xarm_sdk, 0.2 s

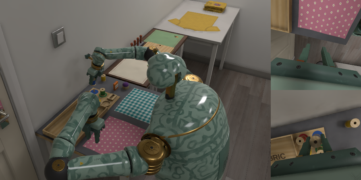R 722 -232 91, 32 1 -95, 0 -100 -1, 31. L 433 181 132, -1 1 -100, -100 1 1, 36. Base. Camera -88 808 1004, 36 -71 -60, -89 -45 1
right.set_servo_cartesian([721.6, -231.8, 91.3, -179.5, -18.5, -0.3])
right.set_gripper_position(237)
left.set_servo_cartesian([432.8, 181.4, 131.7, 179.6, 0.5, -90.3])
left.set_gripper_position(275)
base.move(0.0, 0.0, 0.0)

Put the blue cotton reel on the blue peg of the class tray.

right.set_servo_cartesian([721.3, -232.2, 82.5, -179.6, -18.5, -0.4])
right.set_gripper_position(3)
left.set_servo_cartesian([432.9, 181.6, 131.5, 179.6, 0.5, -90.3])
base.move(0.0, 0.1, 0.0)
